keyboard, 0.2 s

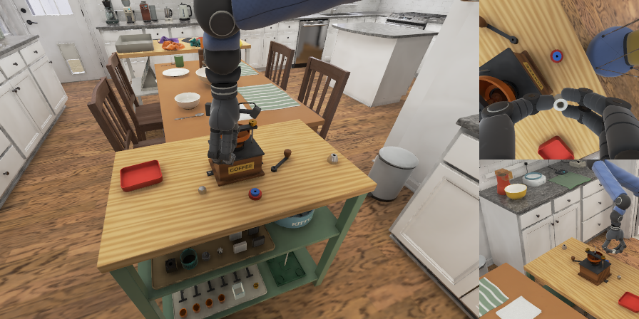R -34 373 491, 1 100 0, -26 0 -97, 9, tips 0 -18 158, 15 12 160, -15 15 161. Base. Head -3 38. Camera 526, 0 62 79, 100 0 0

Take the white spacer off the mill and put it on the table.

> a3 f39 s21 e11 x9 middle 0 -1 -2
